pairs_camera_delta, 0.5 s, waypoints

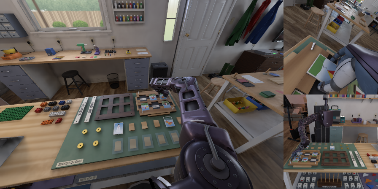R 178 9 806, -2 60 80, 99 -11 10, 37, tips 12 5 104, 12 73 105, 5 36 58, -9 34 52, -18 34 46. Base. Camera 567, 0 -76 -65

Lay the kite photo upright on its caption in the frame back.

position x=+0 y=-2 z=-2 rotation rx=+0.0 ry=+0.0 rz=-0.1 grip=+9 thumb thumb_x=+0 thumb_y=-6 thumb_z=+0 index index_x=+0 index_y=+5 index_z=+0 middle middle_x=+0 middle_y=+0 middle_z=+4 ring ring_x=+0 ring_y=+0 ring_z=+2 little little_x=+0 little_y=+0 little_z=+1 | base forward=+0 left=+0 turn_left=+0.0
